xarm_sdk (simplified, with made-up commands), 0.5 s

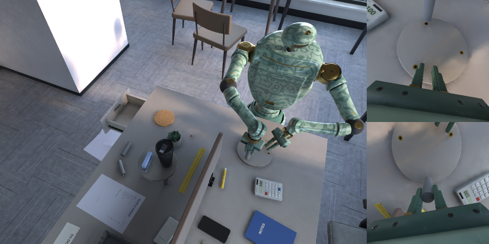R 602 -21 848, -1 1 -100, 17 99 1, 25. L 480 74 778, 42 -47 -77, -75 -66 0, 19. Base. Camera 1433 -29 2053, -56 -27 -78, -42 91 -1
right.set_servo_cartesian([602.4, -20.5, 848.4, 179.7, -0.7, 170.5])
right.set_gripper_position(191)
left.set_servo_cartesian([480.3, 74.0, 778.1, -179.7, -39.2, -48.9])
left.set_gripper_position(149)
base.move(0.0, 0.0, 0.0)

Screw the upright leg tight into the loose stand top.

right.set_servo_cartesian([602.2, -20.4, 841.8, 179.6, -0.6, 170.5])
right.set_gripper_position(115)
left.set_servo_cartesian([480.6, 74.3, 775.7, -179.7, -39.4, -48.8])
